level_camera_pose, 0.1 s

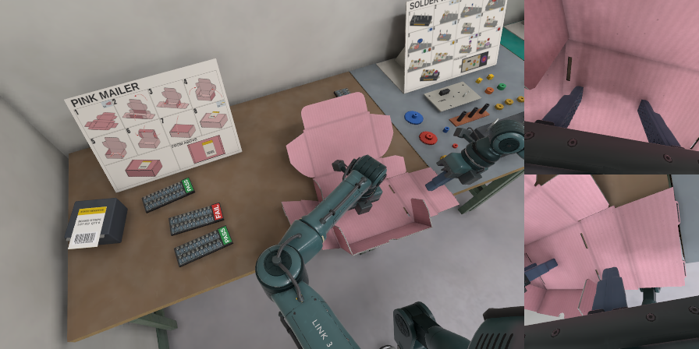R 437 708 393, -40 91 -7, 89 41 19, 0. L 212 757 343, 0 100 -1, 95 0 31, 79. Base. Camera 1572, -4 85 53, 100 5 0
R609677348460591493589541519000 L553689336500600499595500531079 B500500500

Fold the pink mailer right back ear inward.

R610677360447585496584553511000 L553692336500600498595500531080
